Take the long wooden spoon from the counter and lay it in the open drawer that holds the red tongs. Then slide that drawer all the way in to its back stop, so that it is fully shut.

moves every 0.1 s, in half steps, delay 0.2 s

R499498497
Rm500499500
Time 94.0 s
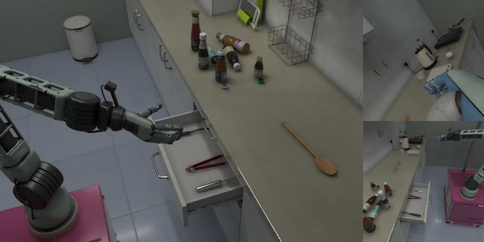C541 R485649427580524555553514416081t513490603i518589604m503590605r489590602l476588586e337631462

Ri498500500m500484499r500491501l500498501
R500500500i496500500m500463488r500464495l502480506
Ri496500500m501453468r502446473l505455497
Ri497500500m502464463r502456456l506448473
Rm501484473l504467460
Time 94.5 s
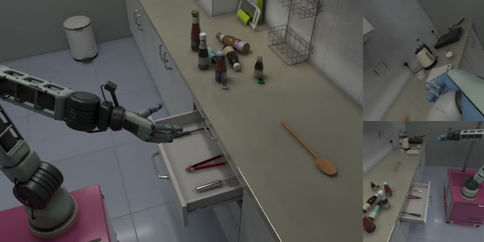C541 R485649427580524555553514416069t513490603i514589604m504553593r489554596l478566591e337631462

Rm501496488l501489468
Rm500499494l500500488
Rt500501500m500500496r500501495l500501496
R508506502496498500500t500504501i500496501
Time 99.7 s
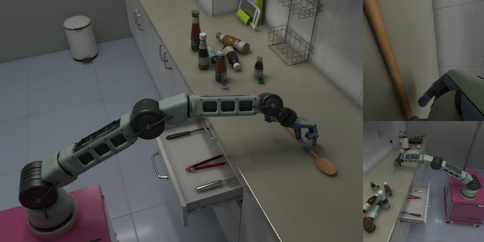C541 R604731476529576441593493537010t513524604i513556605m505536562r492534555l482533549e464695480

R498510499t500498501i500503501m500500501r500500501l500500501
Rt500498500i500501500
hold
R499500497t502504500i500496500
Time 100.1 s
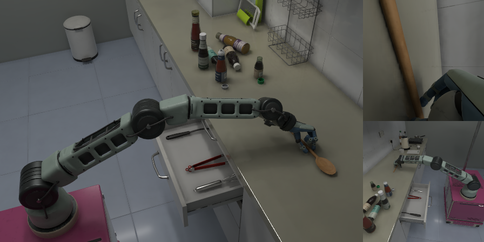C541 R604734476529576441593493537009t511524604i513556605m505536562r492534555l482533550e464695481

Rt502503501i500497501
Ri500497501
Rt502504500i500495500
Rt502506500i501493500
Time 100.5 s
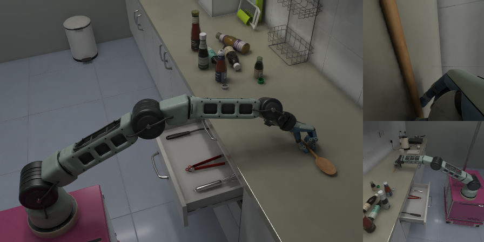C541 R604734476529576441593493537008t511525604i513555606m505536563r492534556l482533550e464695480

Ri501493500
Rt502506500i501494500
Rt502502499i500496499
Rt502508498i501491497m500500499r500500499l500500499
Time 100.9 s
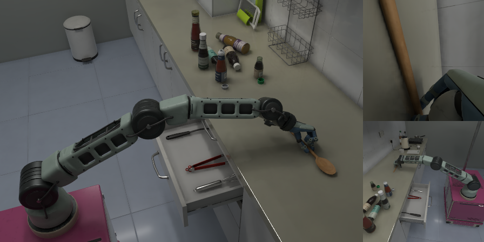C541 R604734476529576441593493537002t511528605i513550606m505536563r492534556l482533550e464695480

Rt503513495i503486494m500500497r500500497l501500498
Rt503517494i503483493
R495498497m500500497l501500498
R490494498m500500497r500500498l501500498
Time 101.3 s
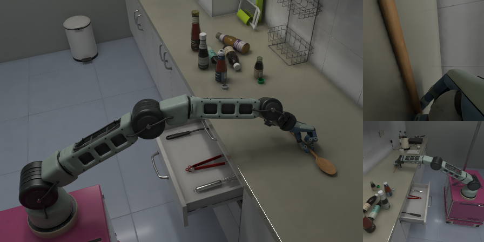C541 R604734476529576441593493537000t511530604i514548606m505537561r492534554l482533549e464695480

R487482494i503483493r500500498
R485470493t502511497i502487496m500500497r500500498l500500498
R479460493t502507498i502491497r500500498l500500498
R477450492m500500497r500500498
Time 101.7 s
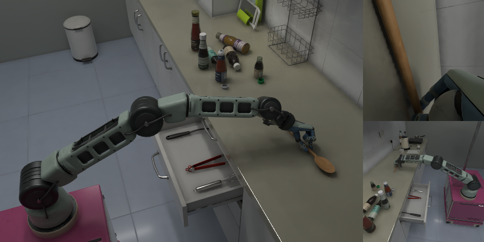C541 R603732475529576441593493537000t511530604i513548606m505537558r492534552l483533547e462693481

R476448491r500501498l500501499
R479456493i501492497m500501499
R486472496
hold
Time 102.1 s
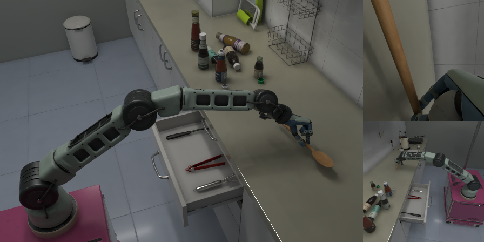C541 R598722474529576441593493537001t511529605i514548606m505537555r492534549l482533545e458685480

hold
hold
hold
hold
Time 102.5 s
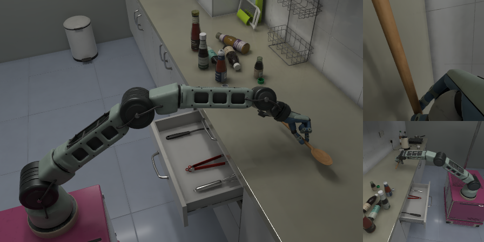C541 R597721474529576441593493537001t511529605i514548606m505538555r492534549l482534545e456682480

R497494497
hold
hold
hold
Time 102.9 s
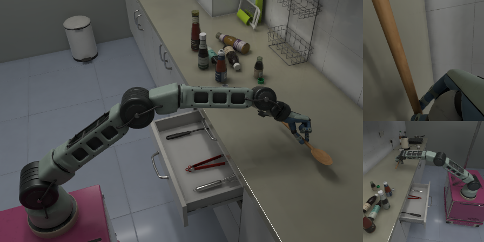C541 R597720473529576441593493537001t511529605i514548606m505538555r492534549l482534545e456682480

R488496503498500499500
R472496509i501493498r499501500
R449492520499500502500m500499501
R427494528498500504500t502507498
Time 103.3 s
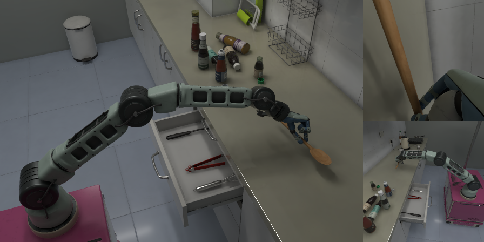C541 R595720474529575441593493537001t511529605i514548606m505538555r492534549l482534545e455681480

R408492537497498503500
R398492539497498503500i500493498r500500501
R395494542497498505500t501508498i500492497
R394496543497500505500t501509498i501491497
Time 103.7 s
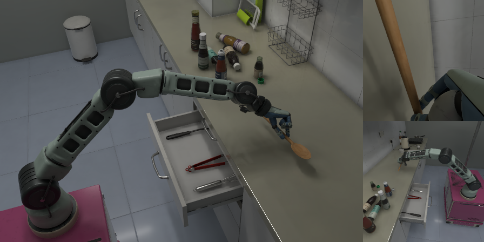C541 R576719482528575440592495538001t512529605i514548606m505537556r491535549l482534545e438664490

R396496544497500505500t502510497i502490496m500501499r500501499e417450528
R398496545497498505500t502511496i502489496r500501498l500501499
R397498542497498505500t502512496i502488496m500501498
R398502545497498505500r500501498l500501499
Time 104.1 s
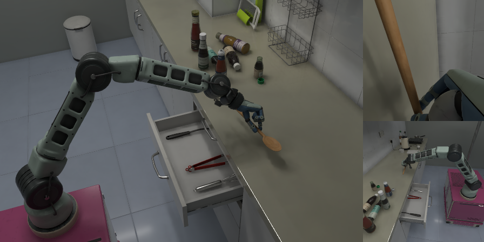C541 R554719491526575439592500539001t512529605i514548606m505537555r492536549l482534545e419653497

R399504546497498505500l500500499
R400506549497498505500m500500499l500500499
R402510549497496505500t501510497i501490496
R403516552499496506500t501507498i500493497
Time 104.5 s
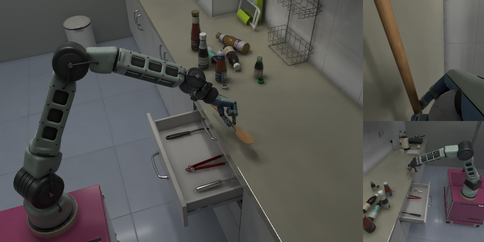C541 R534721500525574438591503541001t512529604i514548606m505538554r492536547l482535543e406647500

R404520555499496506500t501506499i500494498m500499501r500499501l500500501
R410526555498494508500t501507498i501493498m500499502r500499502
R413534559500492509500t501506498i501493498m500499503l501499502
R419540560500492509500r500499502
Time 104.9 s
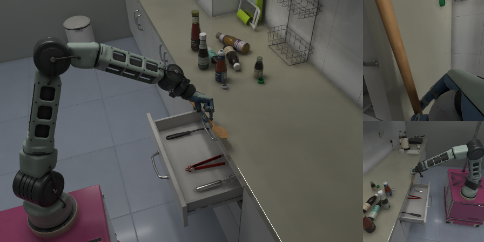C541 R514725512524575438590508544001t511529605i513548606m505537554r492536548l481535543e391643502

R424548564499492511500
R433556564501492512500m500500501l500500501
R443564566503490512500
R454570567503486512500
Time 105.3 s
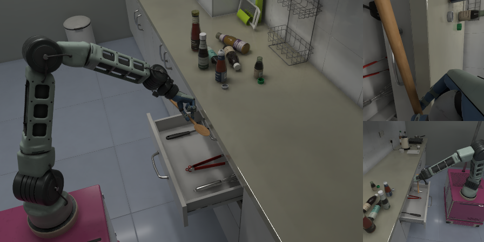C541 R497735526522576439586514549001t511529604i513548606m505537556r492535550l482534545e383642504

R467576566503484512500
R479582565503484512500
R491588562503482512500
R502590558503480512500t501507499
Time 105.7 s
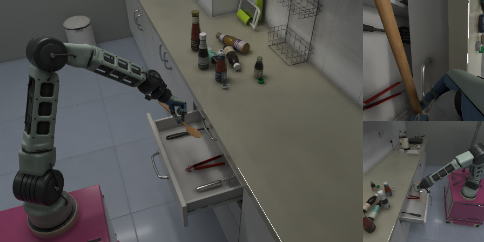C541 R488754543521580443578521559001t511529604i513548606m505537557r492535550l482534546e385648514

R514592551501478512500t501508498i501492497
R524592544502474510500t501509498i501491497m500500499r500501499l500500499
R534594536503470508500t501510497i502490497m500501498
R543590526503466503500t502511496i502489496m500500498r500501498l500501498
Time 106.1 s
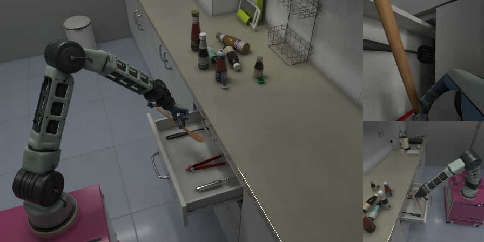C541 R491775555524582448564527572001t511529605i513548606m505537557r492535550l482534546e398658523

R546582515504464502500t502512496i502488496m500500498
R547570508505462498500m500500498r500501498
R541554501507462494500l500500499
R535542501508462493500m500501499
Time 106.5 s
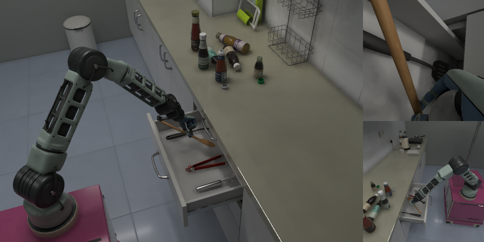C541 R499791560533583455546527584000t511529604i514548606m506537554r492536548l482535544e410666526

R530528496509464491500e526530510
R527520495511464490500t502510497i502489496e517528515
R520512496514464489500t501507498i501492497e518524508
R518508495515466487500t501506499i501494498m500499502r500499501l501500501e522520499
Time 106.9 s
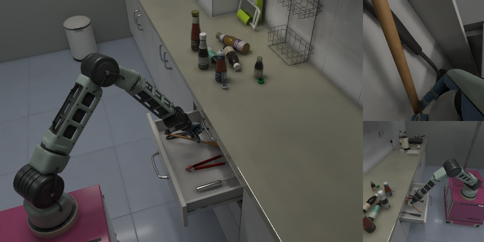C541 R508801560551582474519519596001t511529604i513548606m506538553r492536547l481535543e420675527

R516504494515466487500r500499502l501500502e527518495
R513504495516468490500m500499503l501499502
R511506494515470492500r500499502
R507510494514474493500
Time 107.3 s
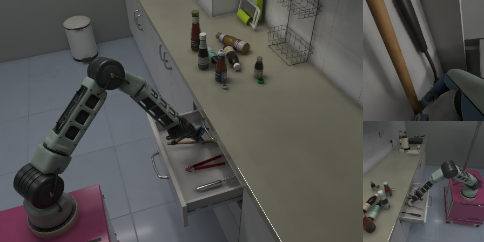C541 R512802560561579494498509600001t511529605i514548606m506537555r492536549l482535544e424678527

R504514495511482494500
R503516497508490497500
R501510498
R499502497
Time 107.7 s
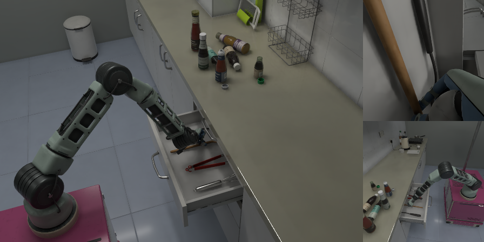C541 R514805561564576512482501598001t511529605i514548606m506537556r492535550l482534545e431682525

hold
hold
Rt501504499i501497499
Rt501500500i500499500
Rt500498500i500501500
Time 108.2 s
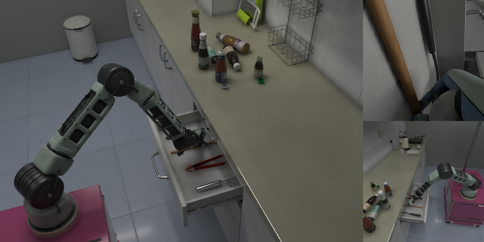C541 R514806560564576513481500598001t511529605i514548606m506537556r492535550l482534545e432684525

Rt500497500i500503500
Rt500496500i500504500
Rt500493500i499508500m500500501r500500501l500500501
Rt501494499i499508499m500500502r500499502l500499503
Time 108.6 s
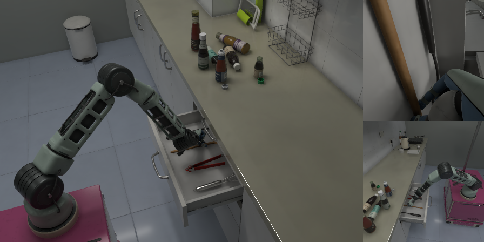C541 R514806560564576513481500598006t511526605i514551606m506537556r492535550l482534545e432684525

Ri499505499r500498503
Rt501499500m500500502l500499503
Rt501500500m500500502r500500502
R496484500
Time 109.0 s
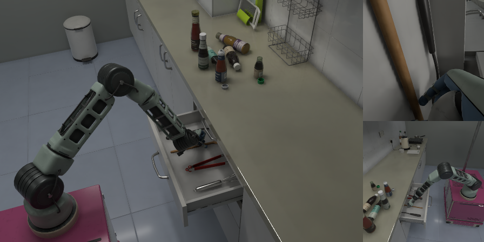C541 R514806560564576513481500598015t512520604i513558605m506537558r492533553l482533548e432684525

R489462499500498500500m500500502r500500501l500500501
R473438501497496501500r500500501
R451422501497496503500m500500502
R433420502497494503500r500501501
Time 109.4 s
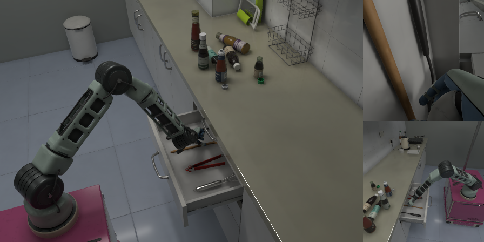C541 R512801560564576513480500598014t512521605i513558605m506537560r492533554l482532549e431681524

R425424500497494503500
R418432502494494504500
R411438503497494503500
R407444501497494501500
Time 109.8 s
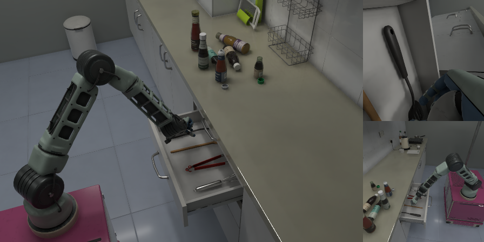C541 R497785561562578513476503597014t512521605i513558605m506537562r492534555l482532550e419665518

R402452501
R402462503500496500500
R399472504
R396484505503498499500
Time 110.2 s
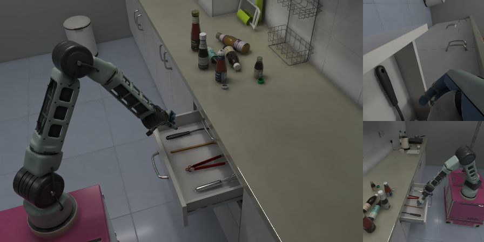C541 R474774562561578514472504596014t512521605i513558605m506537562r492534555l482532550e400650509

R393498508503498497500
R399516513504498495500
R408538519505498494500
R428562522505500494500
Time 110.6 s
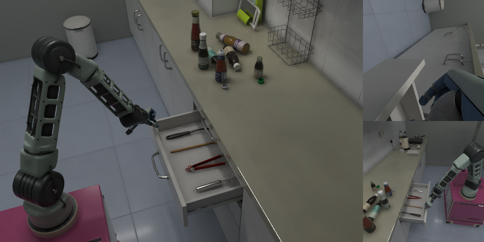C541 R454773564562577517471503596014t512521605i513558605m506537562r492534555l482532550e390645508

R453578525504500495500
R478576523503500497500
R502558519
R513536510503500499500
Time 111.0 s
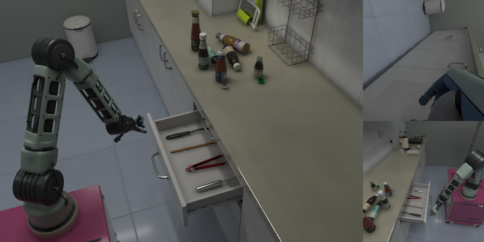C541 R441789570565574519471501596014t512521605i513558605m506537562r492534555l482532550e384656527

hold
hold
hold
R499498497
